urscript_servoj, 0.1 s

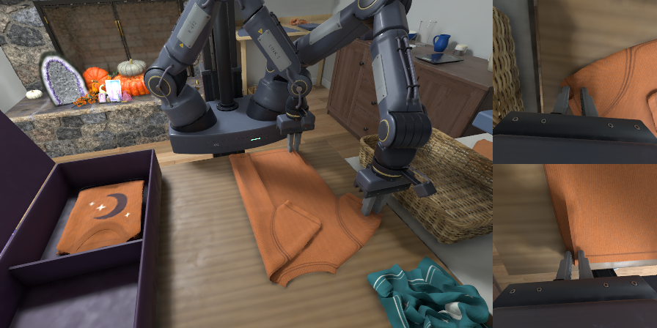R joints -67 60 -7 100 -4 38 66, 250 173 14, -1 1 -100, 0 -100 -1, 11. L joints 12 50 10 80 -35 54 17, 558 255 14, 0 0 -100, 0 -100 0, 20. Torso joints 461. Base. Camera 888 -129 485, -77 17 -61, 23 97 -3
servoj([-1.1720, 1.0459, -0.1275, 1.7479, -0.0667, 0.6593, 1.1538]) # right
rq_move(230) # right
servoj([0.2047, 0.8655, 0.1818, 1.3967, -0.6187, 0.9480, 0.2895]) # left
rq_move(209) # left
set_torso([0.461])
set_base([0.000, 0.000, 0.0000])

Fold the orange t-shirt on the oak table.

servoj([-1.1687, 1.0441, -0.1297, 1.7610, -0.0686, 0.6500, 1.1510]) # right
rq_move(238) # right
servoj([0.1976, 0.8725, 0.1797, 1.3977, -0.6195, 0.9434, 0.2984]) # left
rq_move(226) # left
set_base([0.000, 0.000, -0.0002])
